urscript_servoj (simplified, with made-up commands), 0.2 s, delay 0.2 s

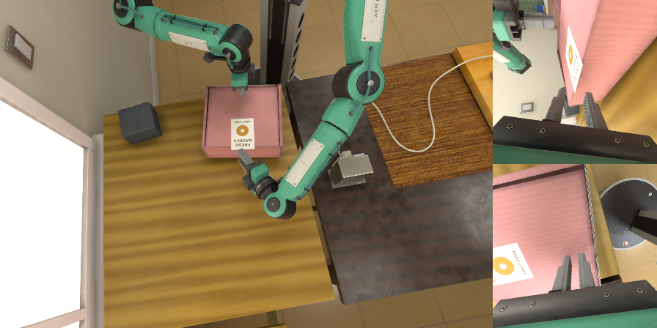R joints 51 10 -83 106 52 -97 -25, 406 73 1006, 2 3 -100, -90 -43 -3, 12. L joints 53 24 -65 37 130 -101 -37, 618 176 994, -48 -83 -28, 30 15 -94, 30. Torso joints 856. Base. Camera 849 352 1782, -26 -18 -95, -45 89 -5
right: servoj([0.8988, 0.1783, -1.4447, 1.8469, 0.9069, -1.6980, -0.4440])
right: rq_move(228)
left: servoj([0.9308, 0.4164, -1.1314, 0.6469, 2.2683, -1.7566, -0.6469])
left: rq_move(185)
set_torso([0.856])
set_base([0.000, 0.000, 0.0000])

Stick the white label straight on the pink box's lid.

right: servoj([0.8956, 0.1794, -1.4480, 1.8451, 0.9028, -1.6935, -0.4448])
left: servoj([0.9237, 0.4243, -1.1296, 0.6692, 2.2690, -1.7463, -0.6386])
set_base([0.000, 0.000, -0.0002])
